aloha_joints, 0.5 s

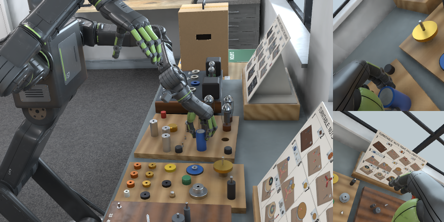R joints 130 65 -84 106 -93 105 -128, 422 -339 452, -1 0 -100, 97 -26 -1, 96, tips 15 -12 123, 21 106 124, 4 106 125, -13 107 122, -28 104 102. L joints 84 9 -102 82 49 -62 76, 552 -60 75, 0 -1 -100, -98 21 0, 28, tips 15 -23 124, 24 -67 125, 6 -66 125, -10 -40 65, -21 -39 58. Torso joints 439. Base. Camera 650 -1253 735, -16 89 -42, 99 14 -7
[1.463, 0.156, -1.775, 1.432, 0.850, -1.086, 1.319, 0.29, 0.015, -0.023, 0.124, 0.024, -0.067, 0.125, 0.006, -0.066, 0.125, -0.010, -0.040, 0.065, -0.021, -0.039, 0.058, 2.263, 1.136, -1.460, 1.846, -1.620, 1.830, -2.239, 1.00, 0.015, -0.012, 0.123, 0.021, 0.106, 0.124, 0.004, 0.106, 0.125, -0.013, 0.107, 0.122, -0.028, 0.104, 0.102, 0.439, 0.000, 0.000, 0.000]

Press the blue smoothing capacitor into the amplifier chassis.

[1.523, 0.185, -1.727, 1.487, 0.910, -1.148, 1.291, 0.13, 0.017, -0.051, 0.115, 0.022, -0.052, 0.121, 0.005, -0.052, 0.120, -0.010, -0.040, 0.060, -0.020, -0.039, 0.055, 2.263, 1.136, -1.459, 1.847, -1.620, 1.830, -2.238, 1.00, 0.015, -0.012, 0.123, 0.021, 0.106, 0.124, 0.004, 0.106, 0.125, -0.013, 0.107, 0.122, -0.028, 0.104, 0.102, 0.439, 0.000, 0.000, 0.000]
